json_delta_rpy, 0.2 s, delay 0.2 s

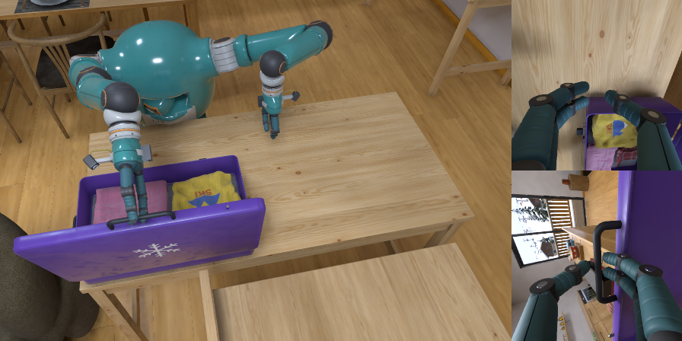R 819 -57 446, 88 -1 -47, -47 0 -88, 16, tips 0 -17 145, 12 16 146, -12 16 146. L 431 317 202, 10 0 -99, 99 0 10, 21, tips 0 20 145, 12 -18 147, -12 -18 147. Base. Camera 1256 78 1097, -60 14 -79, 21 98 1

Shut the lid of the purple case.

{"right": {"grip": 0.07, "thumb": {"thumb_x": 0.0, "thumb_y": 5.4, "thumb_z": 0.1}, "index": {"index_x": 0.0, "index_y": -6.0, "index_z": 0.0}, "middle": {"middle_x": 0.0, "middle_y": -5.2, "middle_z": -1.2}}}
